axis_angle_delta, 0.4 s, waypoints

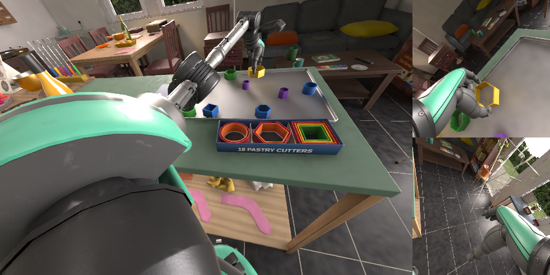R 462 -259 366, -1 0 -100, 100 0 -1, 96, tips 15 -12 123, 21 106 124, 4 106 125, -13 107 122, -28 104 102. L 680 568 60, 0 -2 -100, -89 -46 1, 41, tips 15 -8 125, 15 -86 125, 6 -44 68, -9 -40 61, -21 -40 55. Base. Head 57 40. Camera 119 72 354, 30 64 -70, 83 -54 -14

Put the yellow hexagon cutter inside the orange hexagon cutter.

right position: 0.0 0.0 0.0
left position: -3.4 -4.0 3.2; rotation: -0.03 0.02 -1.00 7.7; gripper: 2.7; thumb: 0.1 -0.9 0.0; index: 0.1 0.8 0.0; middle: 0.0 0.0 -0.5; ring: -0.1 -0.1 -0.5; little: 0.0 -0.1 -0.3
base: 0.0 0.0 0.0
head: -0.1 -0.1
